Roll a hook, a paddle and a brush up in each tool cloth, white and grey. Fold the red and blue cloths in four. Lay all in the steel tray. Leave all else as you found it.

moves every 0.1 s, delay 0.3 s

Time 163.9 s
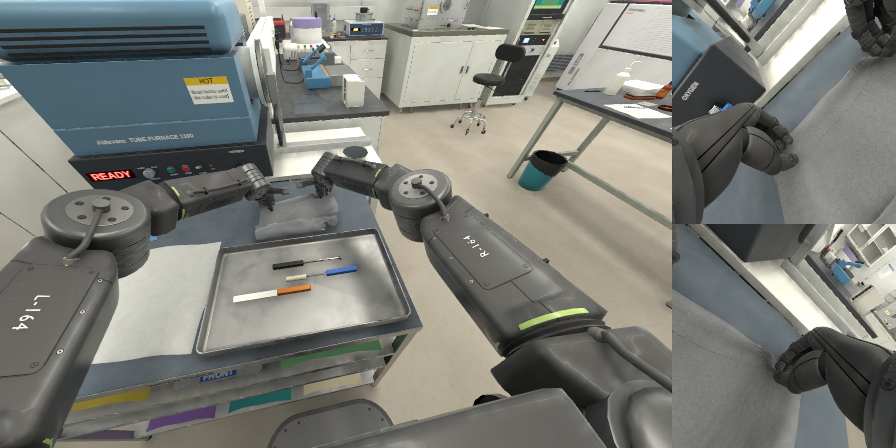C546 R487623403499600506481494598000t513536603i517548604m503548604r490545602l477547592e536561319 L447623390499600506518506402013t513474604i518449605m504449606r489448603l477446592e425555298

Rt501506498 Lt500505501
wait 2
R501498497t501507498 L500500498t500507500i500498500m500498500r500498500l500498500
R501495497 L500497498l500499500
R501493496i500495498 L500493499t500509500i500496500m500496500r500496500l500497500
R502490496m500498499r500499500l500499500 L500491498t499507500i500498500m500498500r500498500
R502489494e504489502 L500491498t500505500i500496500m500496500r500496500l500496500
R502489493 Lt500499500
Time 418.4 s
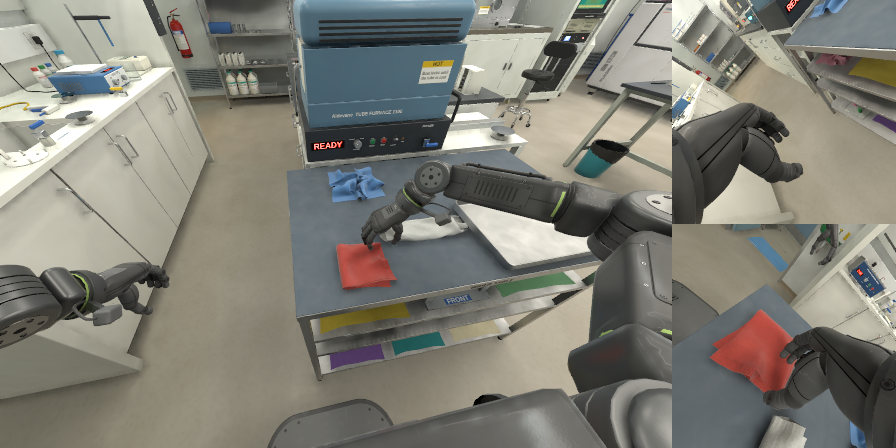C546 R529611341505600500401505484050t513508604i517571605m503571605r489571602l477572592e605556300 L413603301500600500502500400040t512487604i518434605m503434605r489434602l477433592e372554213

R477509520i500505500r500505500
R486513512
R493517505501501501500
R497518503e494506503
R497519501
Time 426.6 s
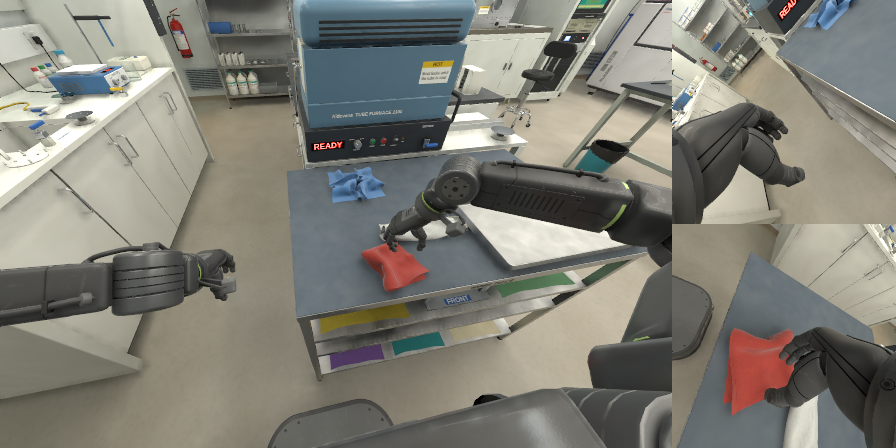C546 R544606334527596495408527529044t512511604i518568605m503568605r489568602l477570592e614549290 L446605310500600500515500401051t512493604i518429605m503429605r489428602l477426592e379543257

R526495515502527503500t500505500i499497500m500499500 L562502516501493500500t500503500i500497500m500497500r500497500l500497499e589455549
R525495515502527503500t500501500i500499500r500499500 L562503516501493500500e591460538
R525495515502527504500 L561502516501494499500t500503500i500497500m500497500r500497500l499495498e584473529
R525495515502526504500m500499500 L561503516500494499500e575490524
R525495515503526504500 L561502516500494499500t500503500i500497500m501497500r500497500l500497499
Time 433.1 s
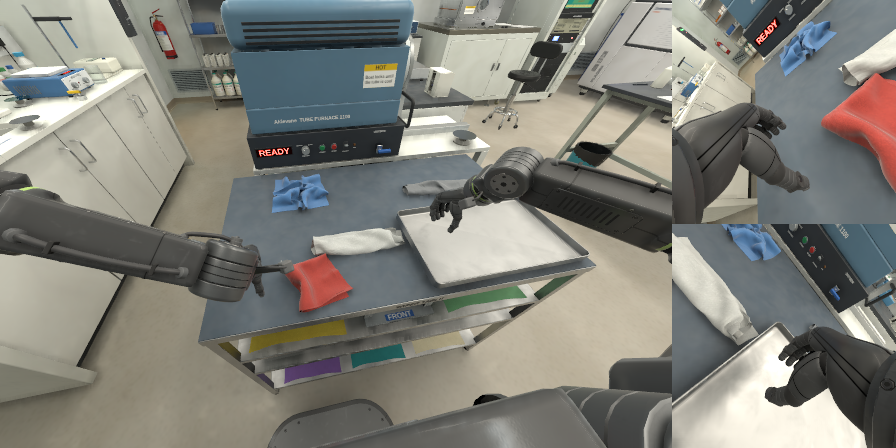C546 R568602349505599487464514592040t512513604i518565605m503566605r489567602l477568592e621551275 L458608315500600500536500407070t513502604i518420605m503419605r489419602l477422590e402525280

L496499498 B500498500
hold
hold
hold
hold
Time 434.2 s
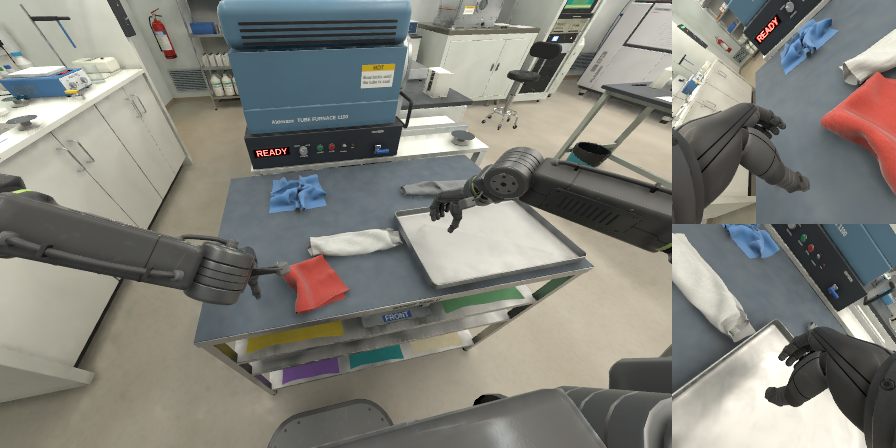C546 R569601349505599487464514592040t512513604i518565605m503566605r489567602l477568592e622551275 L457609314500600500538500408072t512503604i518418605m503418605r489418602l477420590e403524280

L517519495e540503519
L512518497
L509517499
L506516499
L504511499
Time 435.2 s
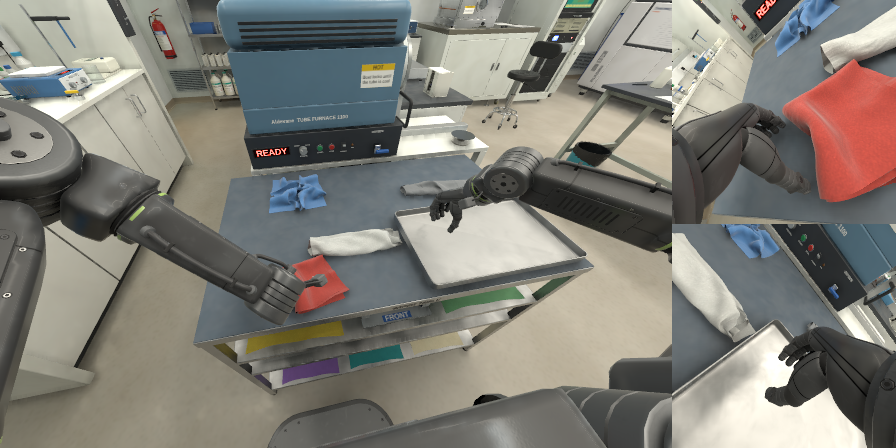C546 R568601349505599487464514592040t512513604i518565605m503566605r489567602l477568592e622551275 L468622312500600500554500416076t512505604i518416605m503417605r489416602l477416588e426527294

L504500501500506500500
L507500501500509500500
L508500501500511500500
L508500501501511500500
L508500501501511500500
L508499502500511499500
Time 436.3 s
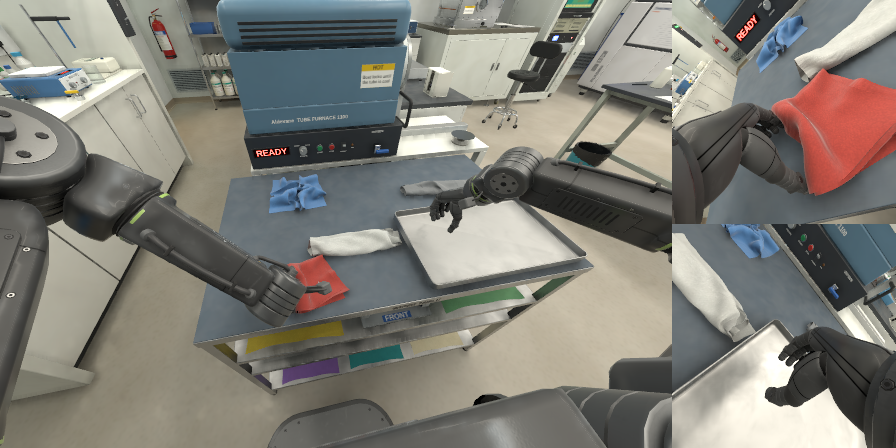C546 R568601349505599487464514592040t512513604i518565605m503566605r489567602l477568592e622551275 L473622313500600500536500407076t512505604i518416605m503417605r489416602l477416588e426527294

L512500501
L513499501500503499500
L514499501500503499500
L514499501
L514499501501503500500
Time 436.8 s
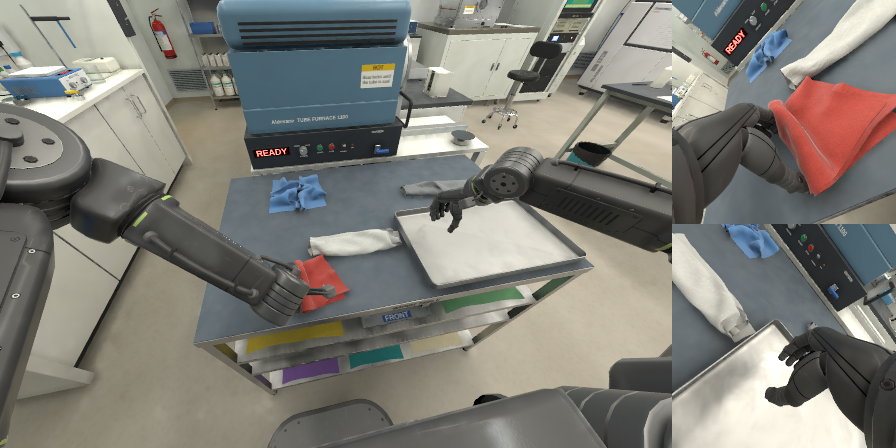C546 R568602349505599487464514592040t512513604i518565605m503566605r489567602l477568592e622551275 L477622314500600500526500403076t512505604i518416605m503417605r489416602l477416588e426529294

L514500501
L513500501500503500500
L513500500
L509500500
hold
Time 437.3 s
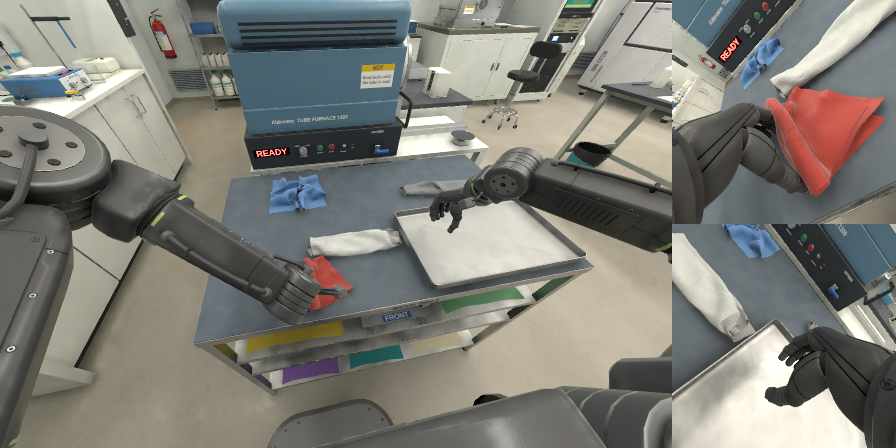C546 R568602349505599487464514592040t512513604i518565605m503566605r489567602l477568592e622551275 L482622315500600500523500403076t512505604i518416605m503417605r489416602l477416588e429530296

hold
Li500501500
L500499499
hold
L499499499
L494499498
L488499497e492495496
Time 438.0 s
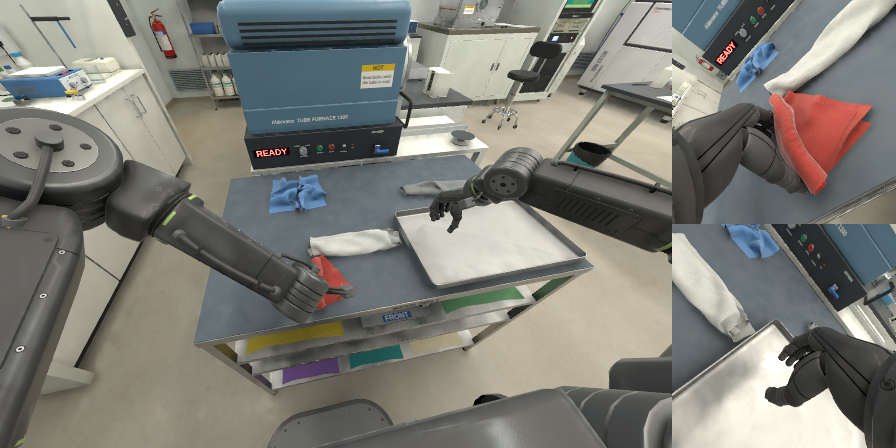C546 R568602349505599487464514592040t512513604i518565605m503566605r489567602l477568592e622551275 L485622315500600500521500402076t512505604i517417605m503417605r489416602l477416588e431531296

L483499495
L480498495
L479498495
L479498495
L479498495
L478496494500501500500t500497500i500503500m500503500r500502500l500502501
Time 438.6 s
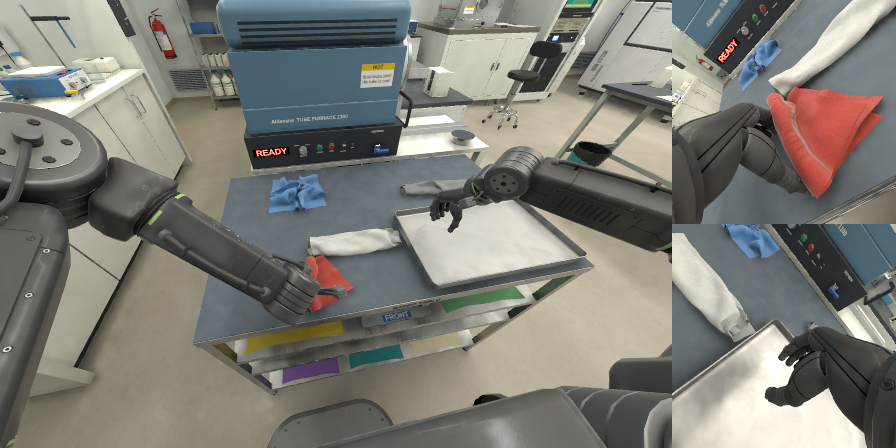C546 R568601349505599487464514592040t512513604i518565605m503566605r489567602l477568592e622551275 L481622314500600500521500402076t512505604i518417605m503417605r489416602l477416588e428529295

L472489495500502500500t500497501i500502501m500501500r500506500l500505502e474486485
L465481495500504500500t500491501i500504501m500502500r500506500l500505502e465480476
L460474496501505500500t500496500i500504500m500504500r500503500l500502501e452482467
L457471495500506500500t500495499i500505499m500508500r500504500l500504502e438491457
L456469495500506500500t500496499i500505499m500506500r500502500l500505502e433501450
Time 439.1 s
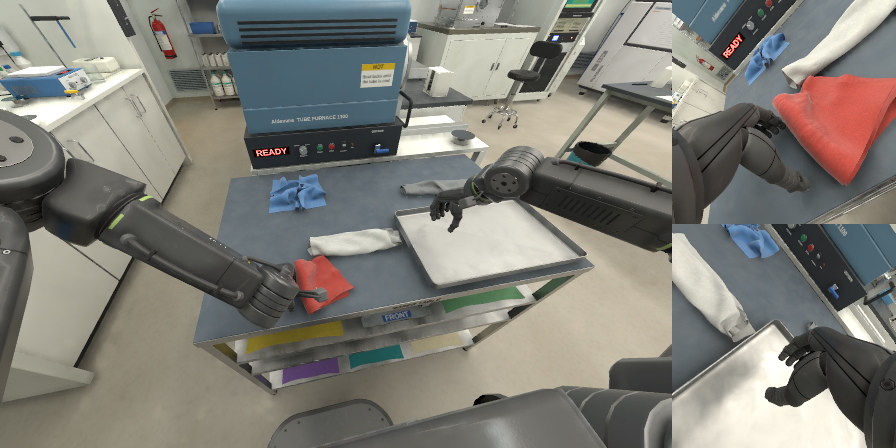C546 R568601349505599487464514592040t512513604i518565605m503566605r489567602l477568592e622551275 L474621313500600500521500402072t513503604i517419605m503418605r489418602l477417589e420527292

L457471495500506500500t500496500i500501500m500502500r500505500e434508446
L468478496t500499500i500502500m500502500r500502500l500501500e453509458
Lt500498500i500502500m500501500r500504500l500502500
Lt500491500i500506500m500503500
Lt500500499i500501500m500501500
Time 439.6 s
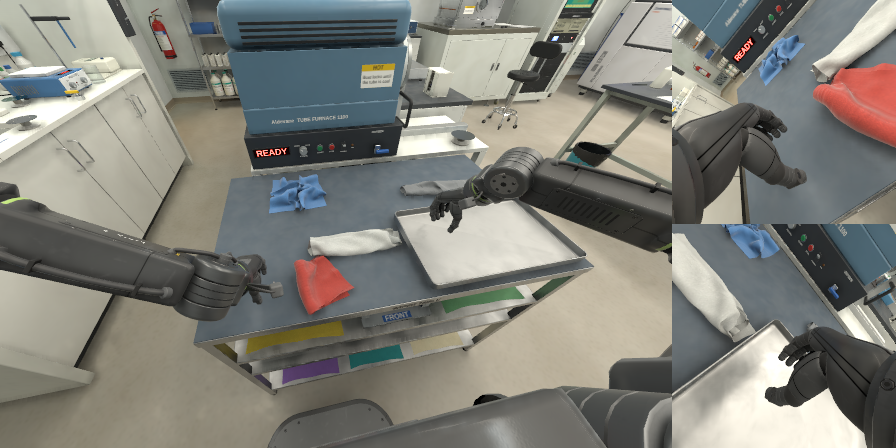C546 R569602349505599487464514592040t512513604i518565605m503566605r489567602l477568592e622551275 L457610311500600500513500401057t513495604i517426605m503425605r489425602l477425592e399524276

Lt500494500i500504500m500503500
Lt500502500i501500500
R497499498500499500500t500499500i500501500l500501500 L498499501r500501500
R485500493500492500500 L495498508499501500500i500499500m500501500e495506497
R470501487500485501500i500502500m500501500r500501500l500501500 L491498516t500501500i499500500m500501500l499498499e490511494
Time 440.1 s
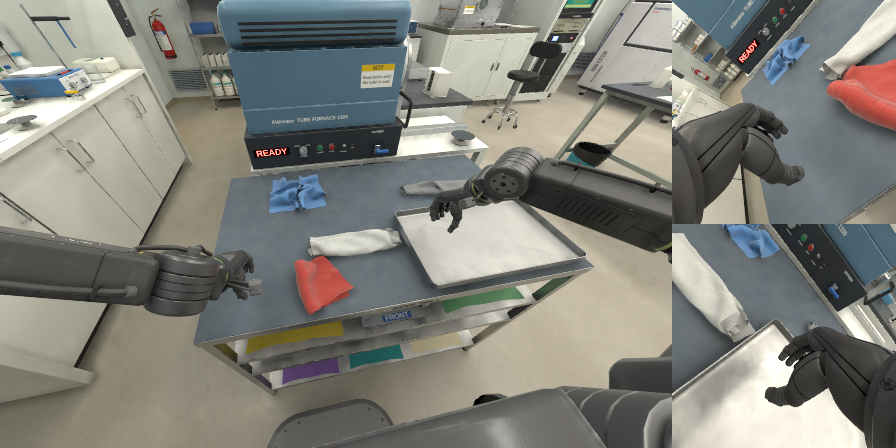C546 R569602349505599487464514592040t512513604i518565605m503566605r489567602l477568592e622551275 L453607311500600500511500401050t513491604i517429605m503427605r489429602l478430593e392525270

R458502482501478501500 L487497523498501500500l499498499e488516493
R451503479501475501500t500499500m500502500r500502500l500501500 L485497526498501500500t500499500r500501500l499497499e488518493
R450503479501474501500 L484497528498502500500i500501500m500501500l499498499e489518494
R450503478500474501500t500498500i500501500l500502500 L484497528498502500500i501500500l499496499e490517495
R450503478500474501500m500501500 L484497528i500501500m500501500l500499499
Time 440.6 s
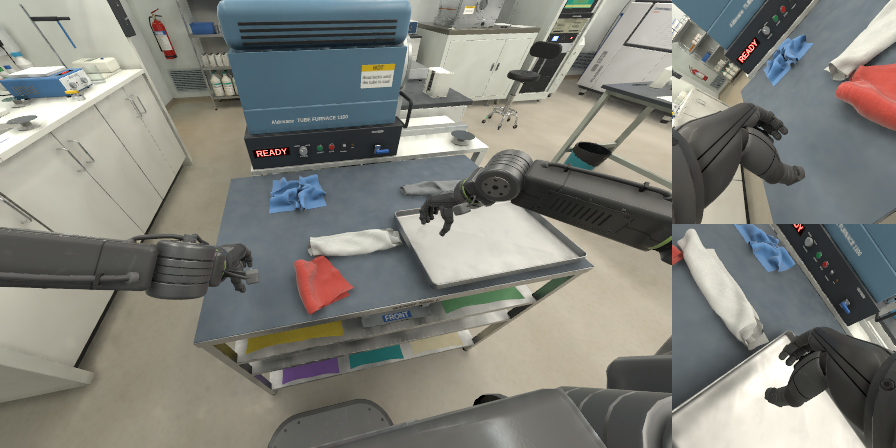C546 R562602347506599488454514588042t512512604i518567605m503567605r489567602l477569592e621551277 L451607315500600499511499401049t513491604i517430605m503430605r489429602l478431593e390528269

R450503478500473501500t500498500i500502500m500501500r500501500 L484496528498501499500r500501500l500497499
R449503479500473501500m500501500 L485496528498501499500t500495500i500503500m500501500l499499499
R449503478500473502500t500498500m500502500r500502500l500501500 L485496528t500499500i501500500r500501500l499496498
R450503478500474502500 L485497528498502500500t500495500i500503500m500502500l499499498
R450502478500474502500i500501500l500502500 L485497528t500501500i500501500m500501500r500501500l499499499
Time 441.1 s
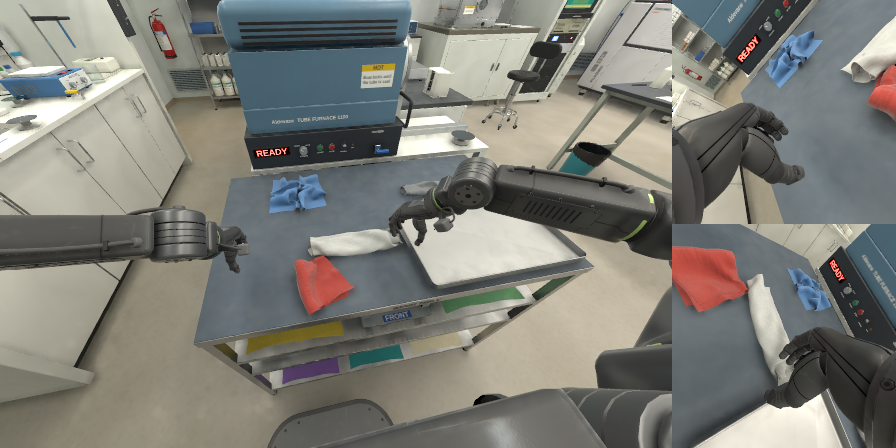C546 R542603339510599492424513564046t512510604i518569605m503569605r489569602l477571592e617550284 L445606327500600495508495400047t513490604i517431605m503431605r489431602l478431593e387533267

R450503478500474501500m500501500e472498532 L485496528498502500500
R450503478500474501500t501499500i500502500m500501500r500501500e470496532 L485496528t500501500m500501500r500501500l500500499
R450503479500474501500m500501500 L485496529498501500500
R450503479500474502500t500498500i500502500m500502500r500502500l500501500 L485496528498501500500i500501500r500501500e508500510
R450503478500473502500 L485496528498502500500e509499511
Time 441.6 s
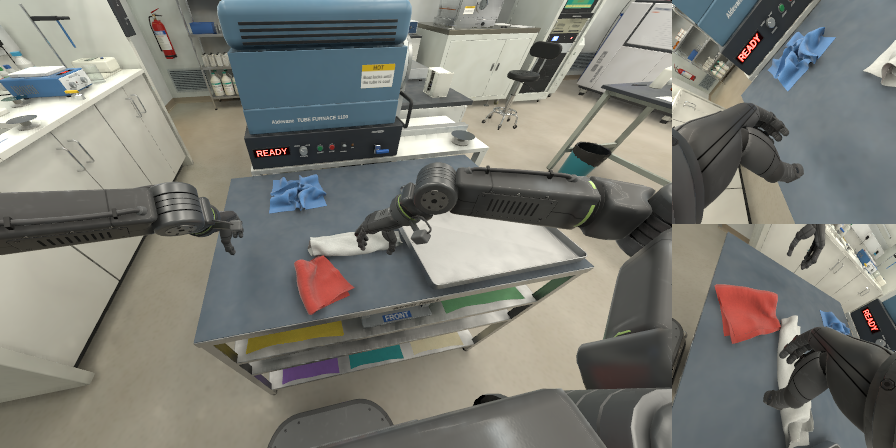C546 R523605331511599495407512534049t512509604i518570605m503570605r489571602l476573592e609550295 L439605337500600492506492401043t513488605i518433605m503432605r489432602l477430592e388533268

R450503478501473502500t500498500r500502500 L485496528t500499500r500501500l500501500e509500511
R450503478501473502500i500501500m500501500l501501500 L485496528498502500500m500501500e510503513
R450503478501474502500t500498500i500502500m500501500 L485496528r500501500e510504513
R451503478500474501500m500501500r500501500 L485497528498501500500e511506514
R453504479500475501500t500499500i499500500 L486497527498501500500e511507514
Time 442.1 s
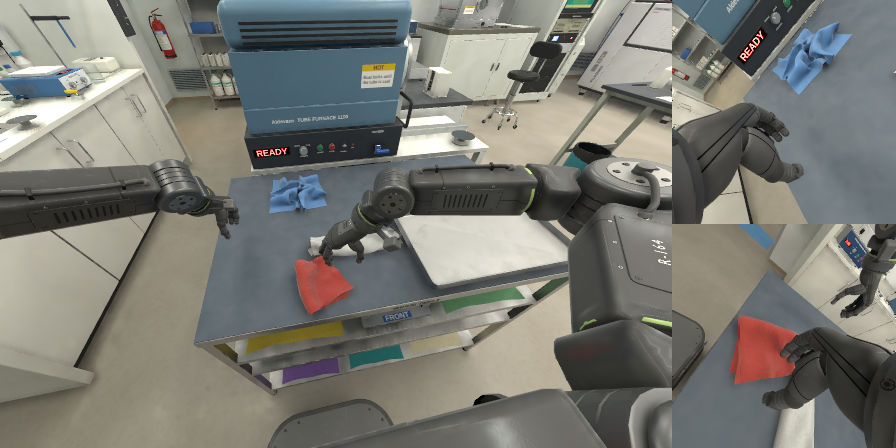C546 R504606323510599499401510500053t513506604i518572605m503572605r489573602l476574592e595549307 L434604348501599489504489401042t513488605i518434605m503433605r489433602l477431591e391533272

R463510483500482501500 L490497520e509505511
R474517488500489501500t500501500i500501500r500499500
R484523492i500499500m500499500 L498498504
R490526494i500501500m500500501l500499500
R494522496t500505500i500498500m500499500
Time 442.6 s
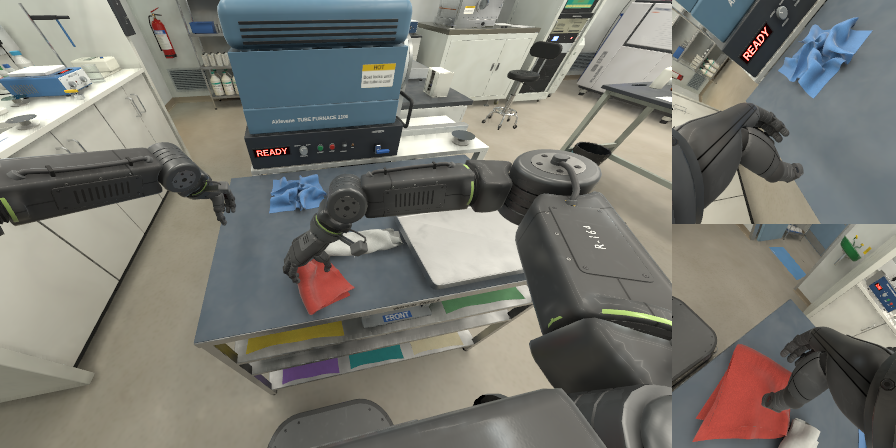C546 R486608316509600502405509470056t512505604i517573605m503573605r489574602l477575592e578551316 L429603358501599486503486401041t513487605i518434605m503434605r489433602l477432591e395535276

R497518498t500501500
R499514499t500504500i500498500m500498499
R500512499t500499500m500499500r500499500
R500510499
R500509499
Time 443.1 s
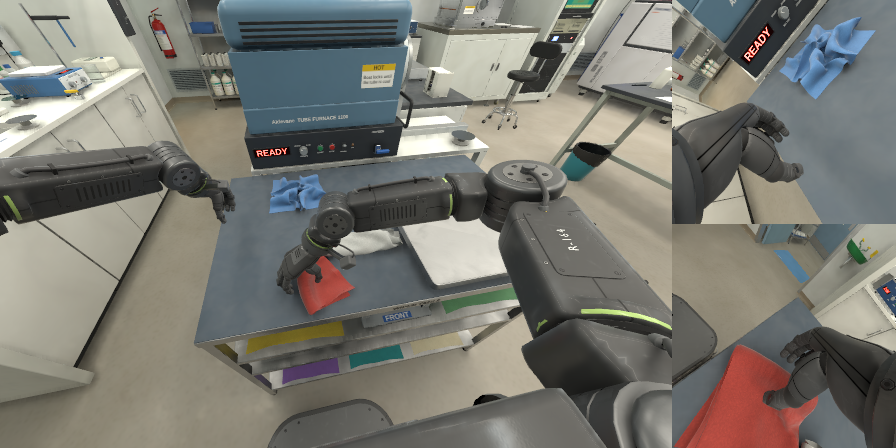C546 R483617315509600502406509467051t513508604i518572605m503572605r489573602l477574592e572556318 L428603359501599486503486401041t513487605i518434605m503434605r489433602l477432591e395535277

R500507499
hold
hold
R501500499
hold
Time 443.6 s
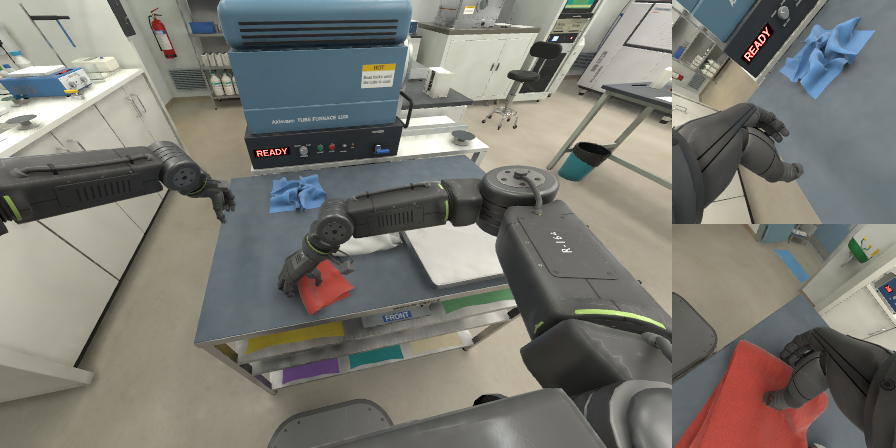C546 R482621315508600503406509467051t512507604i517571606m503571605r489572602l477574592e572558318 L428603359500599486503486401041t513487605i518434605m503434605r489433602l477432591e395535277

hold
hold
hold
L502499499
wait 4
Rt500502500r500498500l500497500
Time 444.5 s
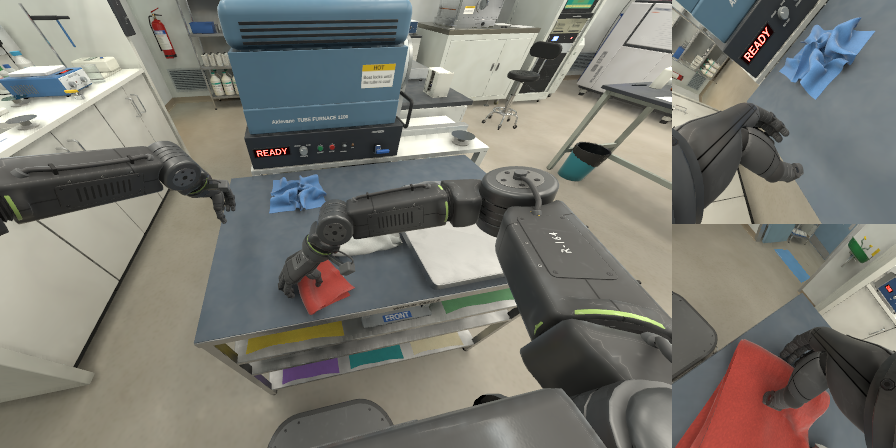C546 R482621314508600503406509467051t512507604i517571606m503571605r489572602l477574592e572558318 L428603359501599486503486401041t513487605i518434605m503434605r489433602l477432591e395535277

R502500500t500507500i500497500m500498500r500495500l500495500
R503500500501500499500t500504500i500496500m500495500
Rt500504500i500495500m500495500r500495500l500496500
R503499500t500502500i500495500m500495500
R503499500500500499500t500504500i500498500m500499500r500496500l500496500
R503500500500500499500t500501500i500498500m500498500l500498500
R503500500t500504500i500494500m500495500r500495500l500495500
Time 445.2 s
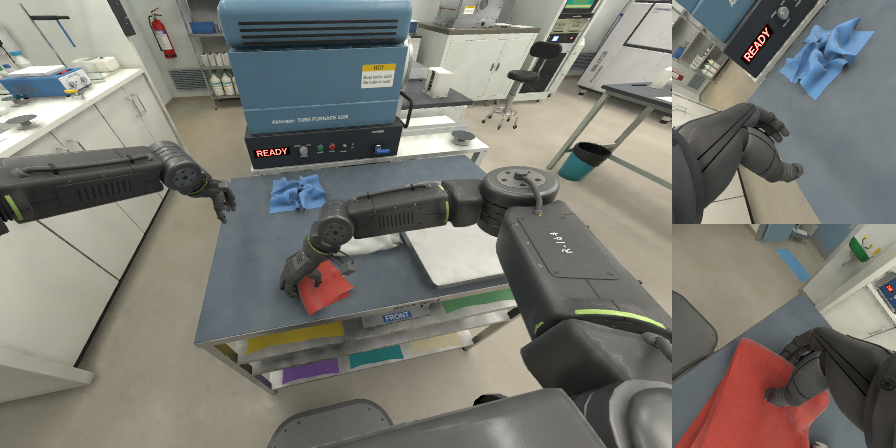C546 R483621315509600503406509467043t513512604i517568606m503567605r489567602l477569592e572558318 L429603359500599486503486401041t513487605i518434605m503434605r489433602l477432591e395535277

R503500500501500499500t500504500
R503500500501500498500t500502500i500499500m500499500r500495500l500495500
R503499499t500507499i500497499m500498499r500495500l500495500
R503499499t501512498i500494499m500497499
R503499499t501512497l500497500
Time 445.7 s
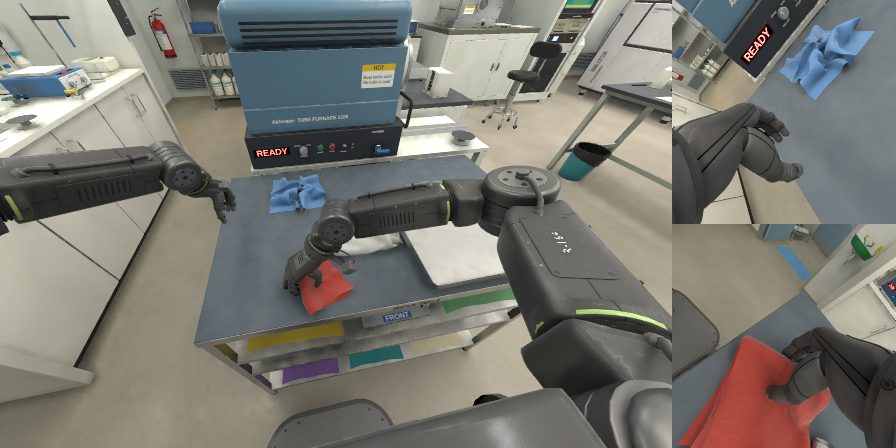C546 R484621315510599503406511467032t513517605i517561606m503562605r489561603l477563592e572558318 L429603359500599486503486401041t513487605i518434605m503434605r489433602l477432591e395535277

R503500500500500499500t501509498i500495499m500497500r500498500l500497500
R503500500t500506499i500496499m500496500r500497500l500497500
R503500500501500499500i500496499r500497500l500497500
R503500500501500499500t500504499i500496499r500497500
R503500500t500504499i500496500m500497500r500497500l500498500
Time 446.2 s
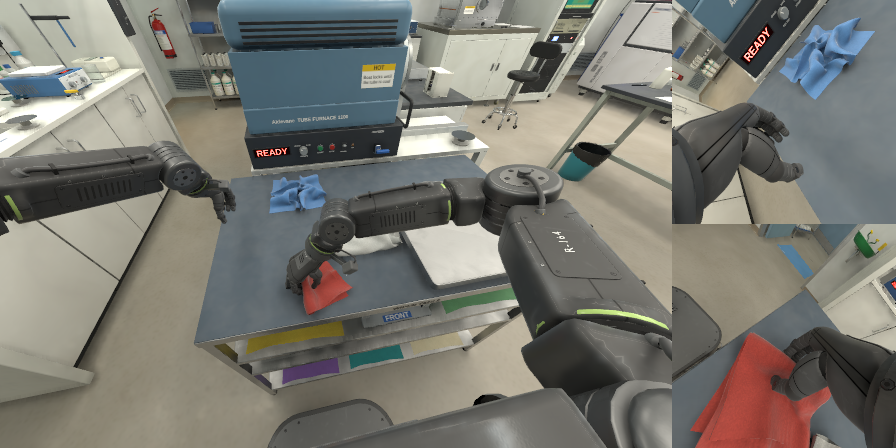C546 R485621315512599504406512467015t514529602i517555605m503558604r489556603l477557592e573558318 L429603359500599486503486401041t513487605i518434605m503434605r489433602l477432591e395535277

Rl500498500
R502499500t500503500i500497500m500497500r500498500l500498500
R502499500t500504499i500496499r500497500l500497500
Rm500497499
R502500499t500504499i500496499r500497499l500498500
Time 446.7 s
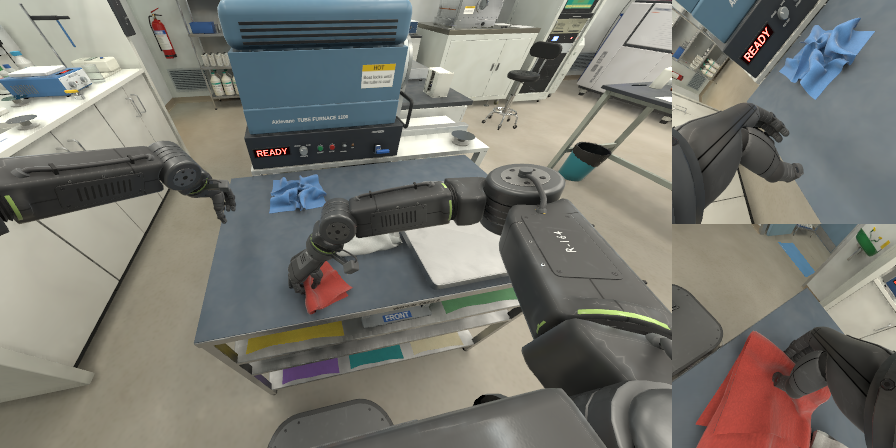C546 R486621316513599505406514467007t513533602i517551604m503554605r489551603l477553592e573557318 L429603359500599486503486401041t513487605i518434605m503434605r489433602l477432591e395535277

hold
R501500499l500499500
Rt500505499i500496499m500498500l500499500
Rr500499500l500499500
Ri500495499l500499500
Rt500505498m500498500r500498500l500498500
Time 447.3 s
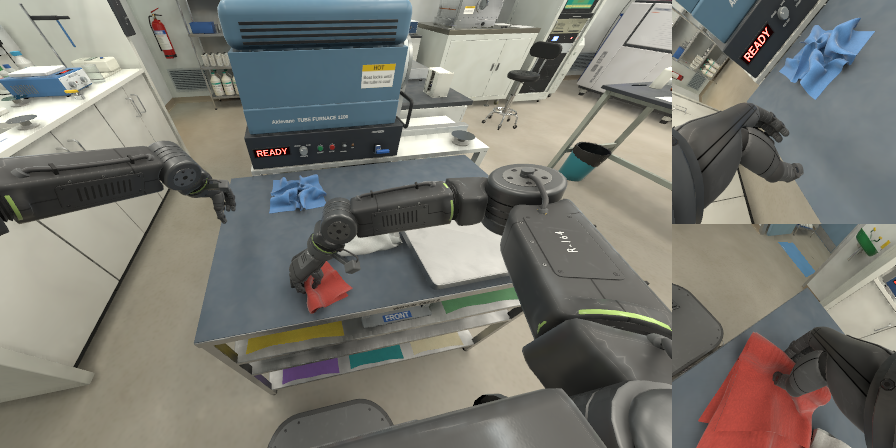C546 R486621316513599505406514467004t513534603i518550605m503550604r489548602l477549592e573557318 L429603359500599486503486401041t513487605i518434605m503434605r489433602l477432591e395535277

Rt500506498i499494499
Rr500498500
Rm500497499r500498500l500499500
Rt501507498i500494498r500498500l500499500
R501499499
R500495498i500494498l500499500e498494501
R500490497t501508497
R499486496r500498500
R499484495
R499483495
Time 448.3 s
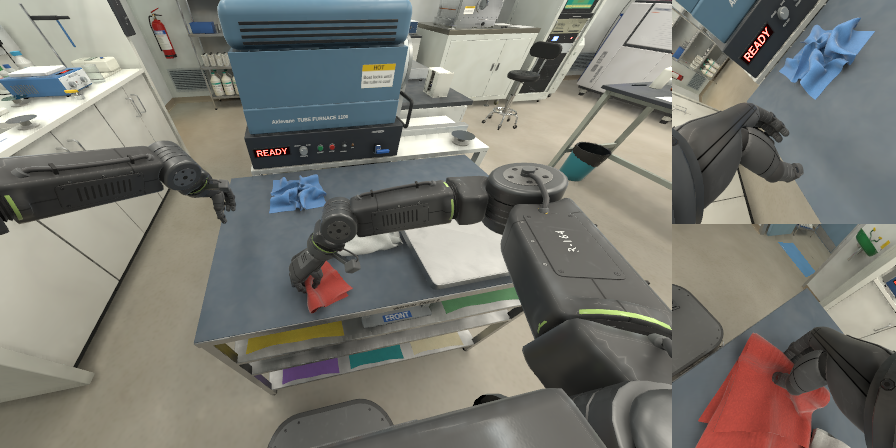C546 R486620316513599505406514467003t513533603i518549605m503549604r489545603l477546592e573556318 L429602359500599486503486401041t513487605i518434605m503434605r489433602l477432591e395535277

R499483495
R502481496500501500500
R507480498
R510480499500502500500
R512479500500502500500
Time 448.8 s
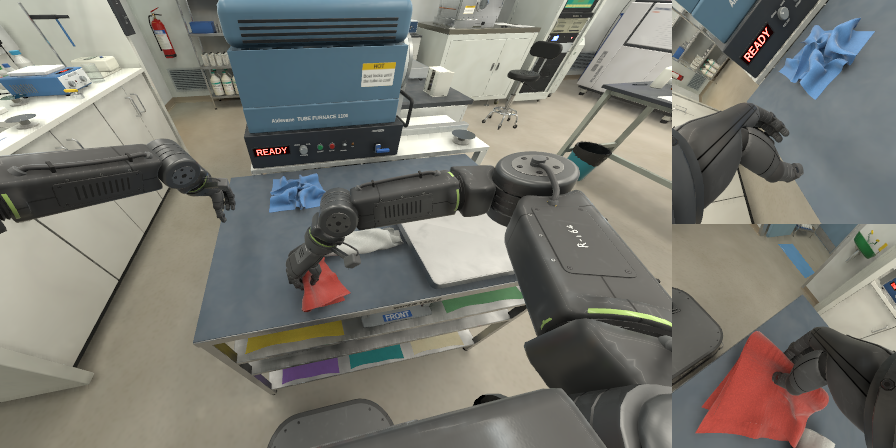C546 R486614314513599505406514467002t513534603i518549605m503548604r489544603l477546592e573552318 L429602359500599486503486401041t513487605i518434605m503434605r489433602l477432591e395535277

R513479500500503500500
R513479500
R513479500500503500500
R514479500
R519482501500502500500e517491492
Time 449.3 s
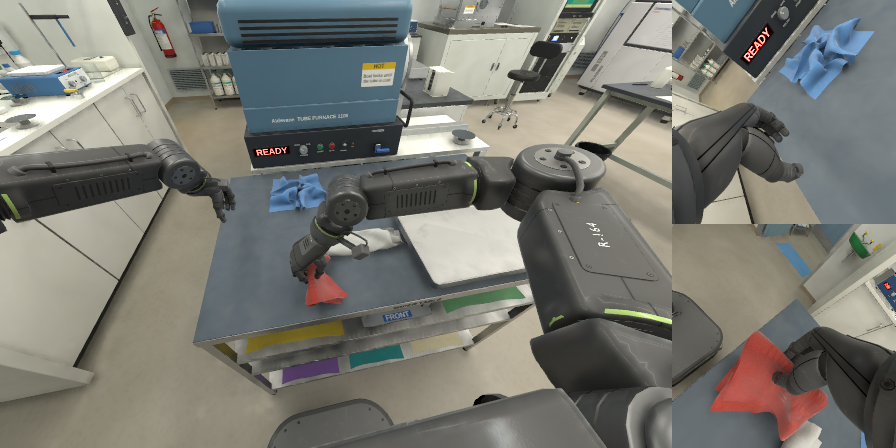C546 R489606314513599504406514470002t513534603i518549605m503548604r489544603l477546592e577549317 L429602359501599486503486401041t513487605i518434605m503434605r489433602l477432591e395535277

R525485503500502500500e522492489
R529487504500502500500
R531489505500503500500
R532489505
R532489505500503499500
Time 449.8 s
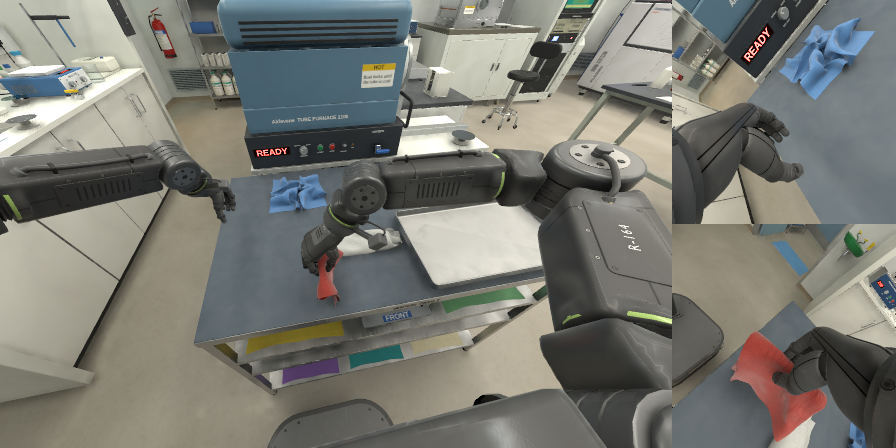C546 R496600315513599504405514473002t513534603i518549605m503548604r489544603l477546592e584546314 L429602359501599486503486401041t513487605i518434605m503434605r489433602l477432591e395535277

R533489505
R532490505500503499500
R531493505
R529496505
R528499505500501499500
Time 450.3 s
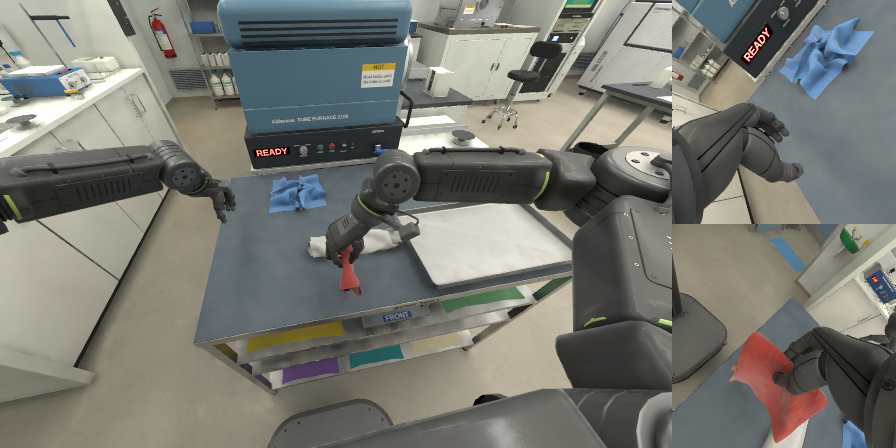C546 R508596317513599504404514476002t513534603i518549605m503548604r489544603l477546592e595545307 L428602359500599486503486401041t513487605i518434605m503434605r489433602l477432591e395535277

R527501504
R527501504500501498500e516499485
R527501504
R527500504500501498500
R527501504
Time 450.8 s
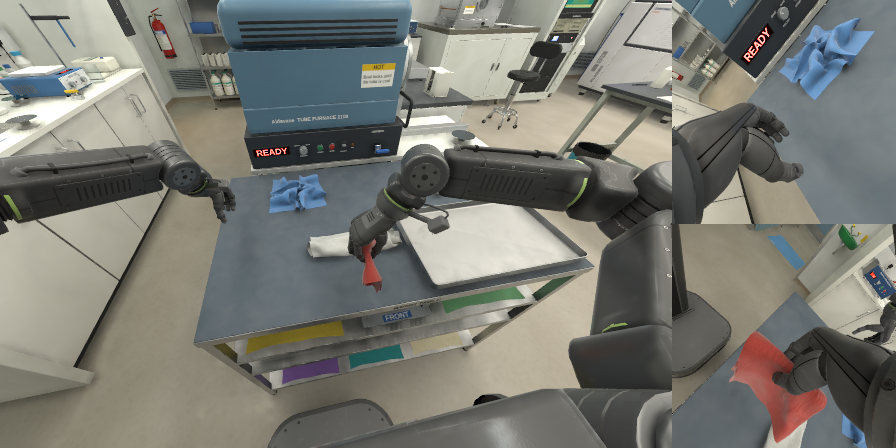C546 R518595319514599503404514478002t513534603i518549605m503548604r489544603l477546592e604546301 L428602359500599486503486401041t513487605i518434605m503434605r489433602l477432591e395535277

R527501504500502499500
R526501505
R526501505501502499500
R525501504
R519500503
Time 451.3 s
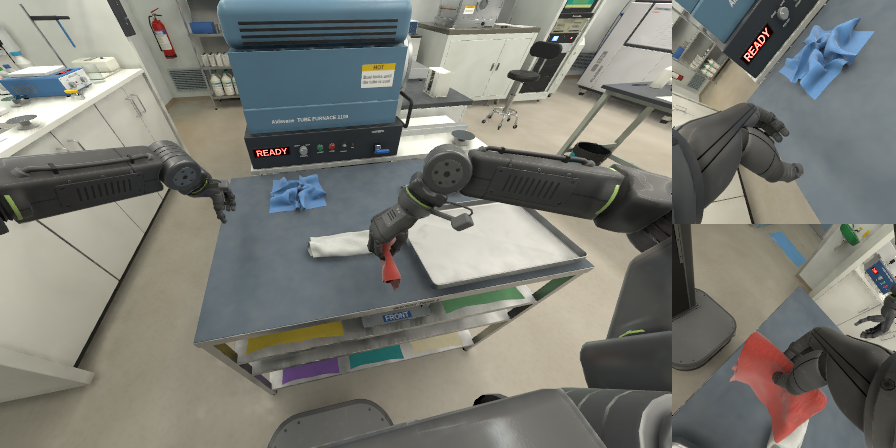C546 R528596321515599503404516479002t513534603i518549605m503548604r489544603l477546592e610547294 L428602359500599486503486401041t513487605i518434605m503434605r489433602l477432591e395535277

R511500501500500499500
hold
hold
hold
hold
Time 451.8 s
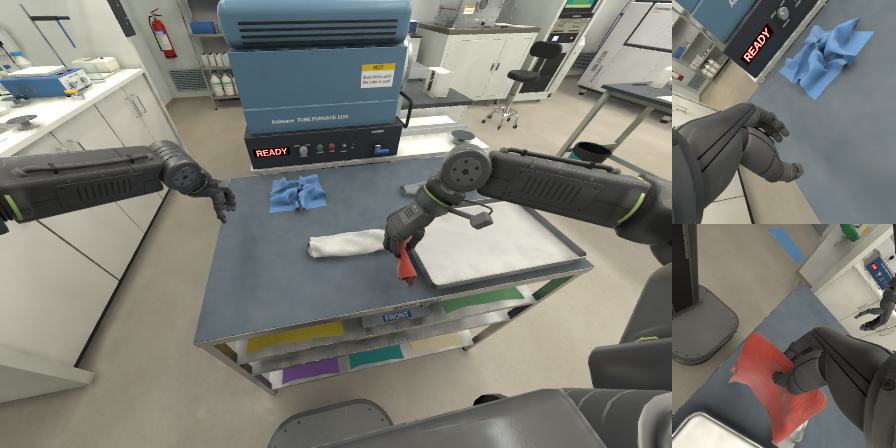C546 R537596323516599504403517481002t513534603i518549605m503548604r489544603l477546592e614548289 L428602359500599486503486401041t513487605i518434605m503434605r489433602l477432591e395535277

hold
hold
R499499499
hold
hold
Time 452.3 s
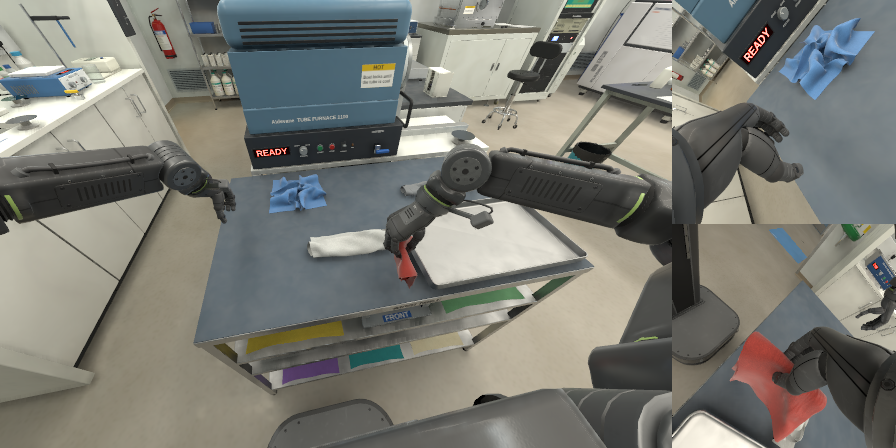C546 R537596323517599503403517480002t513534603i518549605m503548604r489544603l477546592e614548289 L428602359500599486503486401041t513487605i518434605m503434605r489433602l477432591e395535277

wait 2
R499503499501500496500
R498506500502500492500
R498508500502500489500
R497509501503500487500
R498510501503500487500m500498500
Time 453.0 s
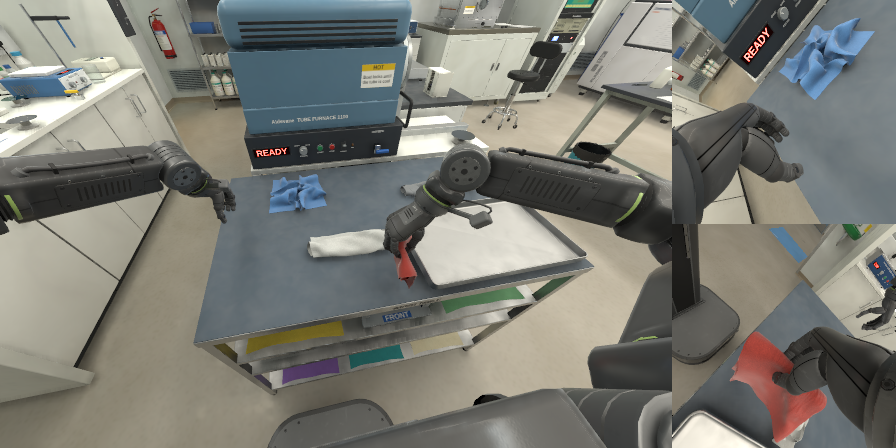C546 R537596323517598503403518480002t513534603i518549605m503548604r489544603l477546592e614548289 L428602359500599486503486401041t513487605i518434605m503434605r489433602l477432591e395535277

R497510501503500487500
R494509499502500490500
R490507498502500493500i500493498
R487506497501500495500m500498499l500499500e486492514
R486506496501500496500e485491514
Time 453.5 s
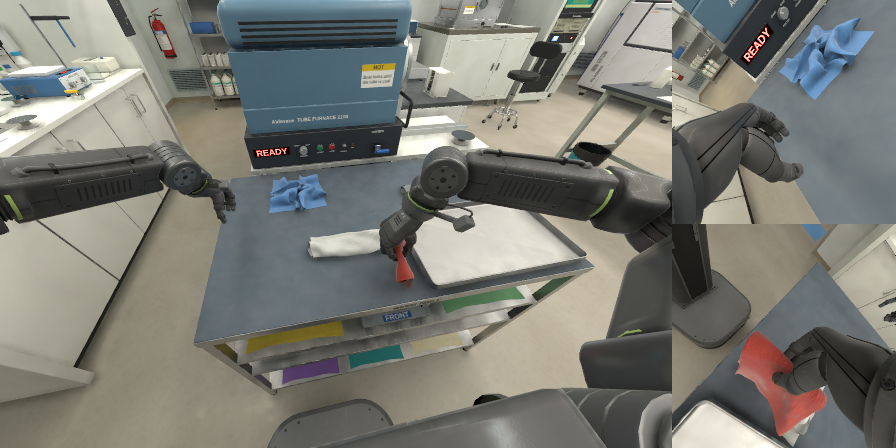C546 R537600324534594507408534481002t513533603i518549605m503548605r489544603l477546592e609547294 L428602359500599486503486401041t513487605i518434605m503434605r489433602l477432591e395535277

R486506496501500497500t500509497i499494498e485490513
R486506496501500497500e484490513
R485506496501500497500e485493513
R486506496501500497500
R485508496
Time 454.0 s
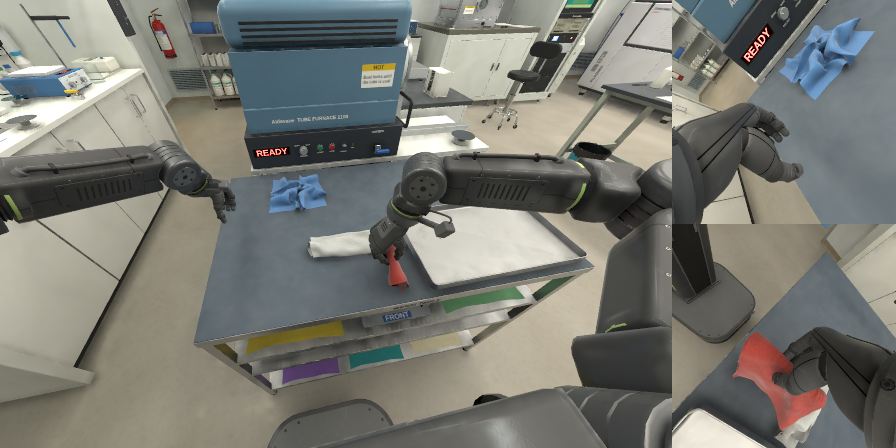C546 R532603323540591508411541482002t513533603i518548605m503547604r489544603l477545592e604545300 L428602359500599486503486401041t513487605i518434605m503434605r489433602l477432591e395535277

R486510496501500498500
R486512496
R486512496
R486513496500500499500
R485512496500500498500
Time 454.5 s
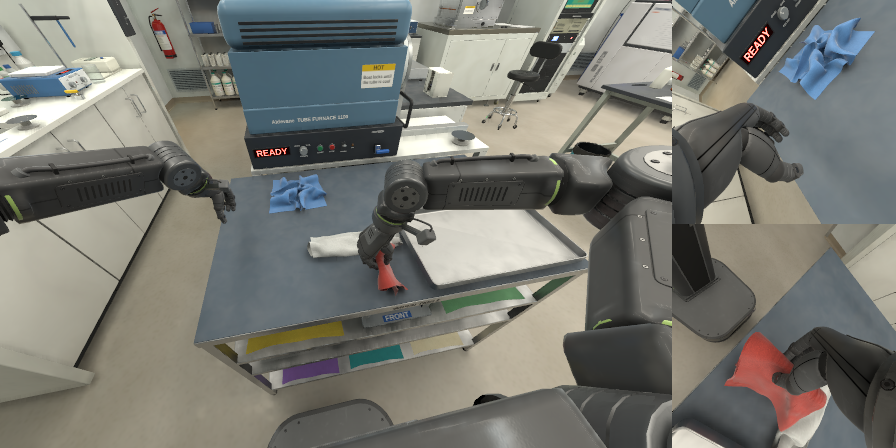C546 R527606322543590509412544482002t513533604i517548605m503547604r489544603l477545592e599543304 L428603359500599486503486401041t513487605i518434605m503434605r489433602l477432591e395535277

R486513496
R486513496
R486513496501500499500
R487513496
R488513496
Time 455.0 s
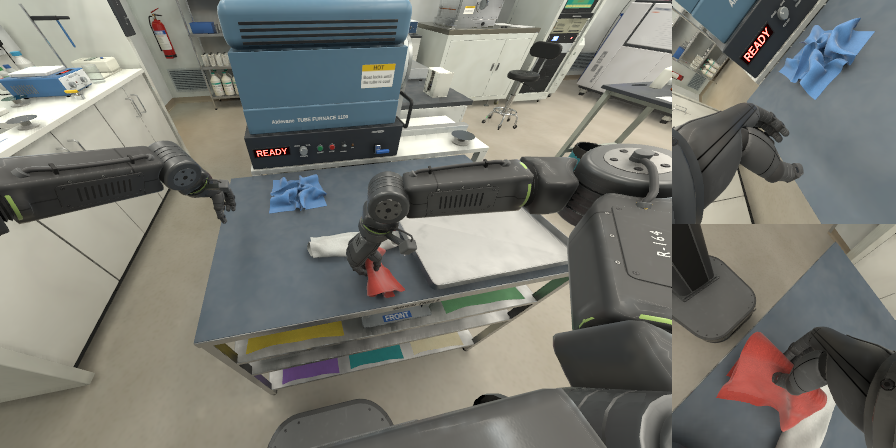C546 R521611321545589509413546482002t513533604i517548605m503547604r489544603l477545592e593545309 L428603359500599486503486401041t513487605i518434605m503434605r489433602l477432591e395535277

R488513497
R488513497
R489512497
R492509497
hold
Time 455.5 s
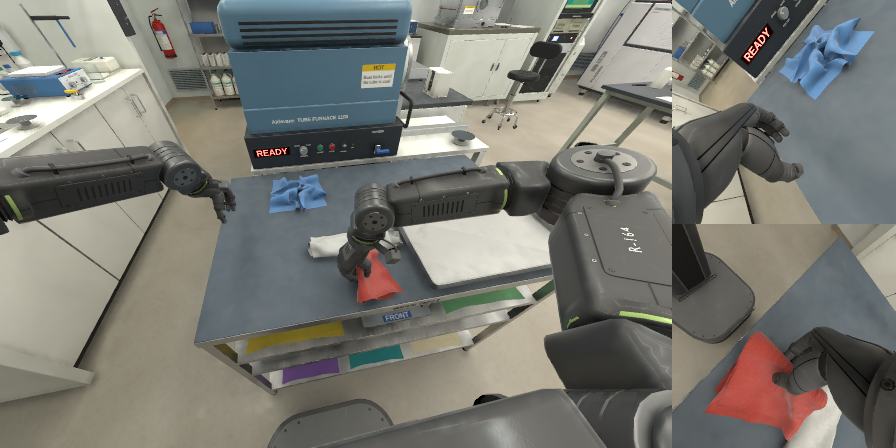C546 R517616320546588509413547483002t513533604i517548605m503547604r489544603l477545592e587547312 L429603359500599486503486401041t513487605i518434605m503434605r489433602l477432591e395535277

hold
hold
hold
R498501499t501512496i500493497m500497499
R497502499t501514495i500492497
